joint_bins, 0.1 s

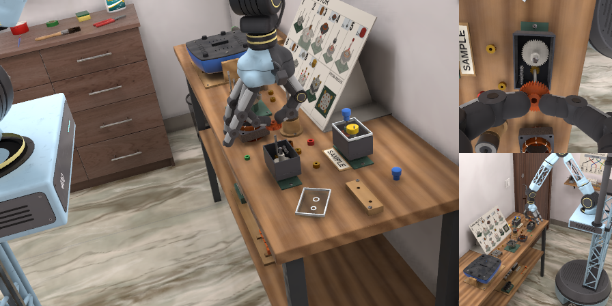R joints 12 36 34 122 -36 33 -131, 581 157 128, 0 1 -100, -100 1 0, 8, tips 0 -18 158, 30 108 170, 0 13 160, -30 95 176. Torso joints 566. Camera 345 -730 615, 12 85 -51, 96 -24 -16

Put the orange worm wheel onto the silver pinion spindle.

128 129 128 128 127 127 127 0 128 128 128 128 128 128 128 128 128 128 128 128 128
